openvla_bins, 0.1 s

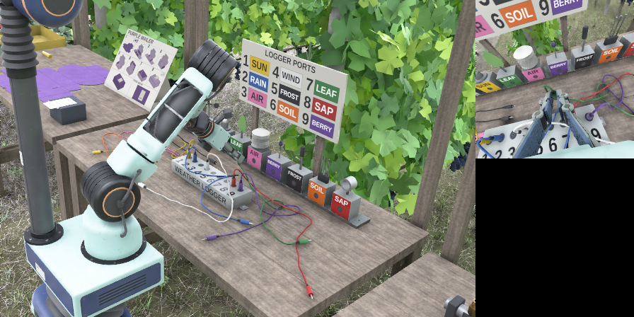R -4 -8 1766, 51 44 74, 65 36 -67, 11. Base. Camera 922, 5 -89 -45

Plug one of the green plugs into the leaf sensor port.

128 133 132 128 128 128 0 128 128 128
